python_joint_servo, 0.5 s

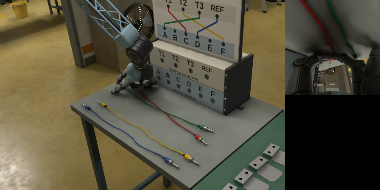R joints -24 97 -38 71 -69 -55 -34, 820 123 7, 20 45 -87, -84 54 9, 0, tips 0 -15 158, 30 120 161, 0 5 161, -30 102 173. Torso joints 931. Camera 190 -979 735, 43 74 -52, 83 -55 -10
arm.servo_j([-0.417, 1.688, -0.667, 1.236, -1.207, -0.969, -0.590])
arm.gripper.move(0.000)
arm.move_thumb(0.000, -0.015, 0.158)
arm.move_index(0.030, 0.120, 0.161)
arm.move_middle(0.000, 0.005, 0.161)
arm.move_ring(-0.030, 0.102, 0.173)
torso.move(0.931)

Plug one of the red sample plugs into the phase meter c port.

arm.servo_j([-0.419, 1.690, -0.663, 1.239, -1.189, -0.957, -0.609])
arm.move_thumb(0.000, -0.009, 0.155)
arm.move_index(0.030, 0.112, 0.167)
arm.move_middle(0.000, -0.004, 0.155)
arm.move_ring(-0.030, 0.095, 0.176)
